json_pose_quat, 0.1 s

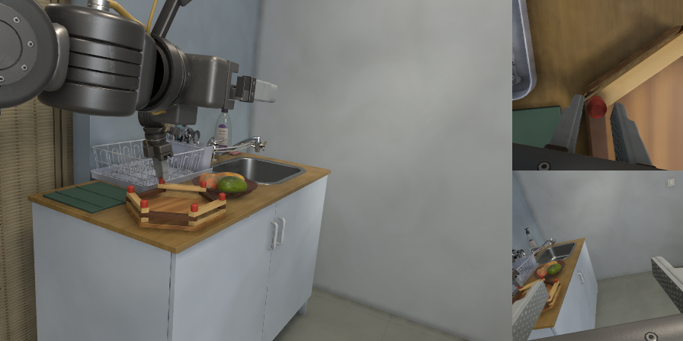R 589 -252 1287, 52 85 -9, 85 -52 0, 110. L 434 606 938, 17 13 -98, 60 -80 0, 30. Base. Camera 568 -764 1311, 13 96 -24, 99 -11 9
{"right": {"position": [0.589, -0.252, 1.287], "rotation": [0.331, -0.644, -0.358, -0.590], "gripper": 0.110}, "left": {"position": [0.434, 0.606, 0.938], "rotation": [0.034, -0.943, -0.316, -0.099], "gripper": 0.030}, "base": [0.000, 0.000, 0.000]}

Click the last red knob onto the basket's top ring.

{"left": {"position": [0.442, 0.598, 0.946], "rotation": [0.016, -0.947, -0.318, -0.045]}}
